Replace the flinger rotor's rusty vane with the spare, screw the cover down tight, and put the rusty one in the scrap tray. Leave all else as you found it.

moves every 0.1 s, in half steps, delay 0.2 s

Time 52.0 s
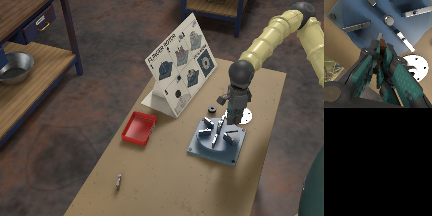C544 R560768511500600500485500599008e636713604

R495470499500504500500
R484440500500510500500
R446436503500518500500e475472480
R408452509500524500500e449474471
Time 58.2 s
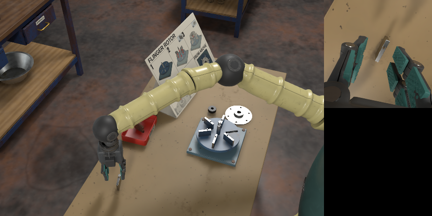C544 R447781457500600500600500506046e551714518

R512546498500524500500
R506546499500512500500
R502538499
R500528500
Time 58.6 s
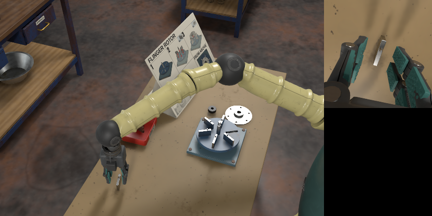C544 R449788457500600500600500490046e551715519

R500514500
R502504499e499508505
hold
hold
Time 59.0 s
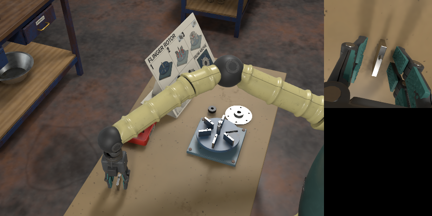C544 R449794457500600500599500489046e550717520

R500500500500500500460
R500500500500500500460
R500500500500500500460
R500500500500500500469
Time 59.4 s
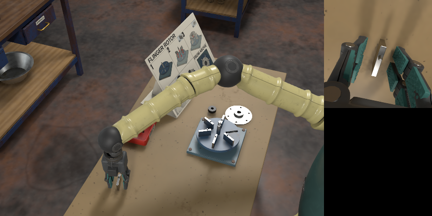C544 R449794457500600500599500489041e550717520

hold
hold
R502496499
R502484499
R500468500
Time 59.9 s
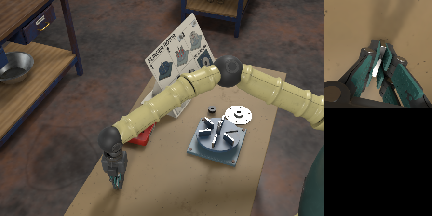C544 R449794457500600500599500489008e550717520

R500462500
R499466498
R499482498
R500494500
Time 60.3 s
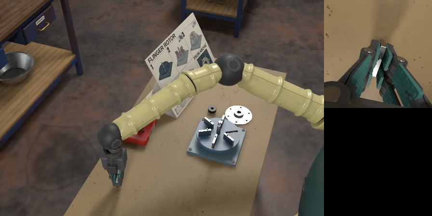C544 R449787457500600500599500489008e551714519

hold
hold
R530486513500492500500
R561472530500482500500e536464567
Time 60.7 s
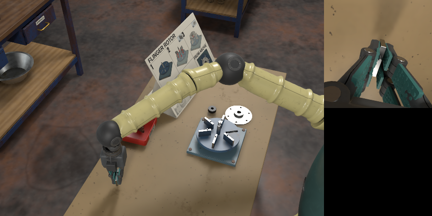C544 R449786457500600500599500489008e551714519

R590456545500468500500e553456594
R606454553499454498500e568456607
R612454556499444498500e572462606
R615452556499440498500e575470603
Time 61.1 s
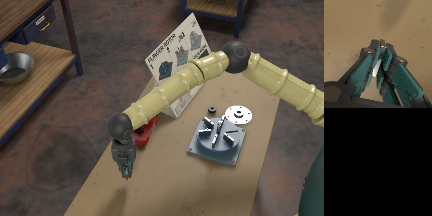C544 R464780464499600500600501507008e562705537

R615454557501440497500e575478600
R615456557501440497500e578486596
R615460557501438497500e580492592
R615460557501438497500e583498589
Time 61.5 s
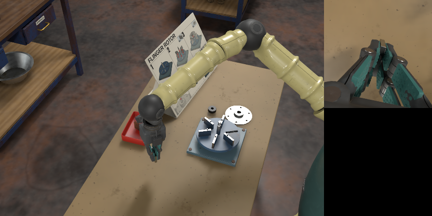C544 R488771476499600500587501549008e579699559

R616460558501440497500e585504585
R618466557500440496500e589510583
R618468557500438496500e591516579
R618470557501438497500e594520576
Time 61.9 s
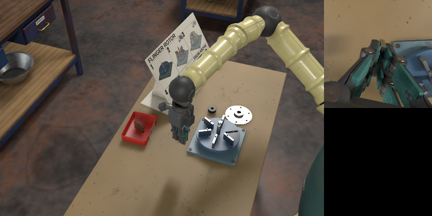C544 R513763488499600500557501582008e598700578

R619476559501440497500e595528575
R619484559501440497500e598534571
R619500559501446497500e600540567
R613522553501456497500e596548560
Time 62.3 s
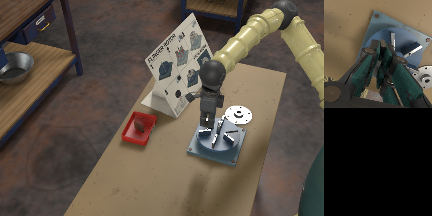C544 R539757501499600500515500599008e620706594

R579560538501472497500e565552546
R541592520501486497500e528550530
R515588505501494497500e504540519
R506560499
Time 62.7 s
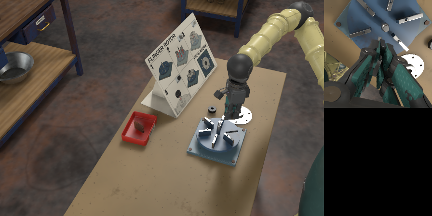C544 R559766510499600500487500599008e634716605

R503530498
hold
hold
R500498500
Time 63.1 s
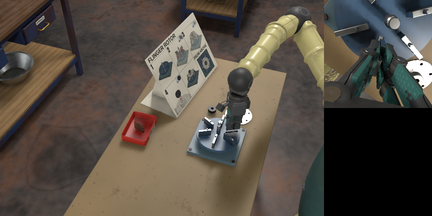C544 R560778511500600500486500599008e634720606

hold
R500504500
R499510498
R499514498
R501514497
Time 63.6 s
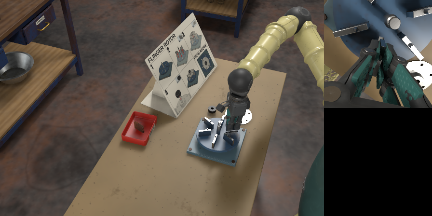C544 R560779511500600500486500599008e633720606

R502512499
R500510500
R500510500
R501510497
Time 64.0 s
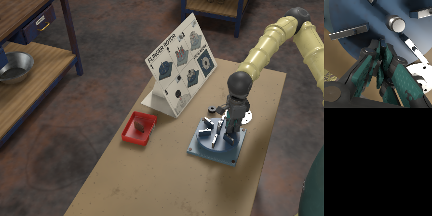C544 R560782511500600500486500599008e633721606

hold
hold
R500504500
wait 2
R500502500
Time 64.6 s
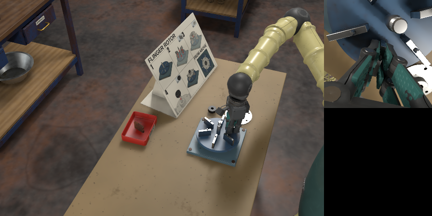C544 R560782511500600500486500599008e633721606

R499500498500500500520
hold
hold
hold
R500494500
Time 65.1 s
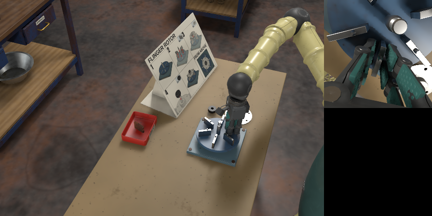C544 R560783511500600500486500599028e633721606

R500472500
R501446502e510484497
R505418509500500500504e520478498
R509412525499500498511e533480502
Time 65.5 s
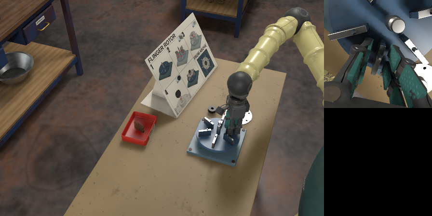C544 R560778511500600500486500599028e634719606

R521444562500498500500e565508518
R534490596500496500510e593546534
R541524612499494498500
R539544609502494499511
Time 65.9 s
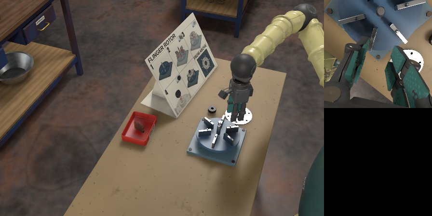C544 R564764520499600500484500599042e648722610

R533562594502494499500
R529576575502494499507
R518576547502496499500
R507562517502496499500
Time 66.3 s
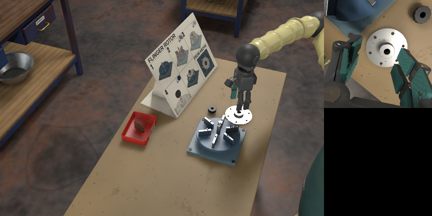C544 R571775542500600499480501598063e668736615

R501534502e502518503
hold
hold
hold
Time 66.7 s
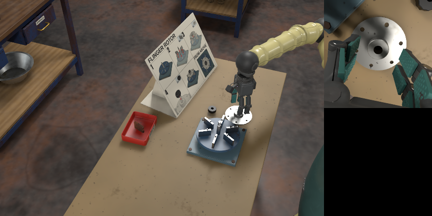C544 R573786546500600500478500597067e671740616

hold
hold
R499522498
R499544498
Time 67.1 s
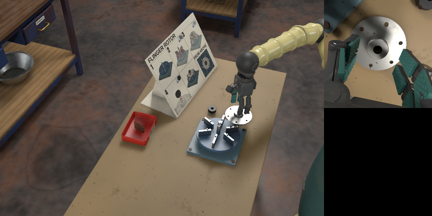C544 R573786547500600500478500598067e671740616

R499546498
R500532500
R501516497
R499504498
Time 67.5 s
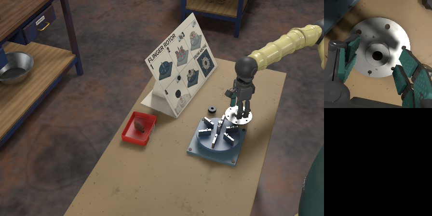C544 R573794547501600500478500597067e671743616

hold
hold
R500498500500500500460
R500498500500500500460
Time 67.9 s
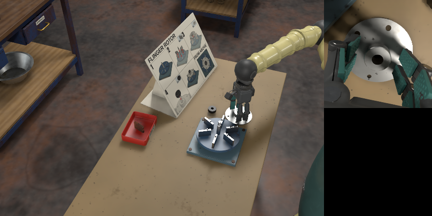C544 R573795546500600500478500597067e671743616

R501500497501500502460
R501500497501500502460
R500498500
R500484500
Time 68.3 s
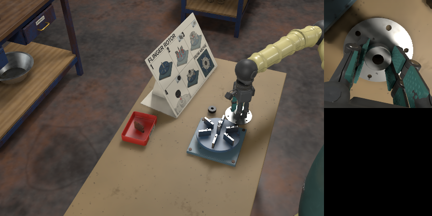C544 R573795546500600500478500597039e671743616

R499468498
R499464498
R499468498
R500480500
